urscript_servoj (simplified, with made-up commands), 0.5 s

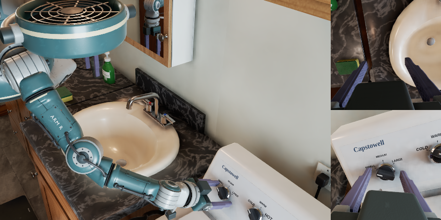R joints 10 38 20 42 98 -41 -64, 410 -500 1024, 86 1 -51, -17 -94 -29, 60. L joints 61 47 -61 75 70 -91 23, 397 295 1101, 0 0 -100, 0 -100 0, 80. Torso joints 787. Camera -161 -1009 1799, 49 68 -55, 81 -58 1
right: servoj([0.1735, 0.6683, 0.3534, 0.7297, 1.7118, -0.7097, -1.1208])
right: rq_move(64)
left: servoj([1.0722, 0.8236, -1.0728, 1.3133, 1.2204, -1.5949, 0.4014])
left: rq_move(0)
set_torso([0.787])

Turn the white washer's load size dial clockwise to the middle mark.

right: servoj([0.1991, 0.6648, 0.3463, 0.7009, 1.7062, -0.7084, -1.1343])
right: rq_move(210)
left: servoj([1.0723, 0.8228, -1.0730, 1.3117, 1.2207, -1.5952, 0.4007])
